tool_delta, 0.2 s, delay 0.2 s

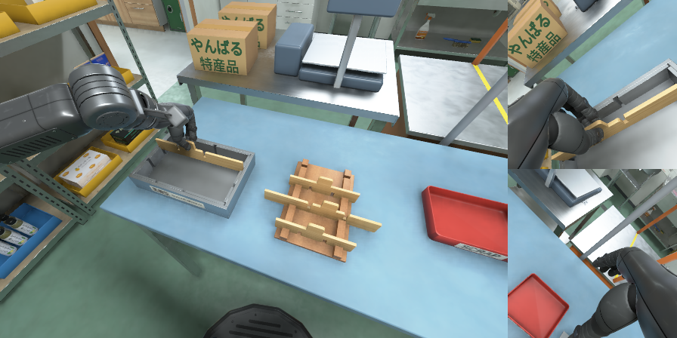R 476 146 173, 0 100 0, 14 0 99, 96, tips 15 -12 123, 21 106 124, 4 106 125, -13 107 122, -28 104 102. L -168 356 371, 2 100 5, -33 5 -94, 2, tips 15 -38 124, 20 -54 126, 4 -55 126, -12 -48 122, -27 -50 109. Base. Camera 450, -2 78 62, 100 2 0

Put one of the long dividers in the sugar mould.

R500500500500500500500t500500500 L499500511500503500498t503490497i500508497m500503499r500500500l500500500 B500500500
